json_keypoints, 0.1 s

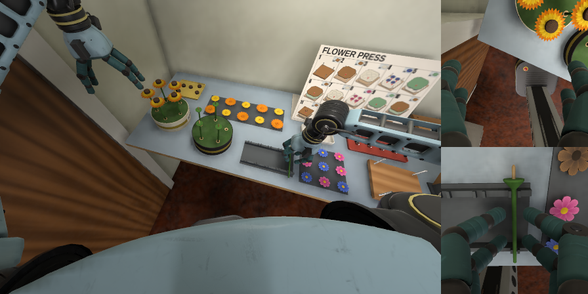R 332 -320 48, 2 -1 -100, -42 -91 0, 18, tips 19 -17 131, 19 17 131, -19 17 131, -19 -17 131. L 531 232 280, 0 0 -100, 0 -100 0, 112, tips 19 66 131, 19 -66 131, -19 -66 131, -19 66 131. Base. Camera 120 -11 550, 50 -7 -86, -14 -99 0
{"right": {"points": [330.2, -319.3, 168.0, 340.2, -303.4, 48.0, 324.3, -337.5, 48.0], "thumb": [18.6, -16.9, 130.9], "index": [18.6, 16.9, 130.9], "middle": [-18.6, 16.7, 131.2], "ring": [-18.6, -17.1, 131.0]}, "left": {"points": [531.1, 231.9, 399.7, 530.8, 166.1, 279.7, 530.8, 297.8, 279.8], "thumb": [18.6, 66.1, 131.0], "index": [18.6, -66.1, 131.0], "middle": [-18.6, -66.1, 131.0], "ring": [-18.6, 66.1, 131.0]}, "base": [0.0, 0.0, 0.000]}

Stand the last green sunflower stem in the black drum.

{"right": {"points": [331.0, -320.7, 149.4, 339.0, -303.4, 29.4, 323.0, -337.7, 29.3], "thumb": [18.6, -17.2, 131.2], "index": [18.6, 16.8, 130.9], "middle": [-18.6, 16.6, 131.2], "ring": [-18.6, -17.6, 130.4]}, "left": {"points": [530.5, 232.1, 399.9, 530.3, 166.3, 279.9, 530.2, 298.0, 280.0]}}
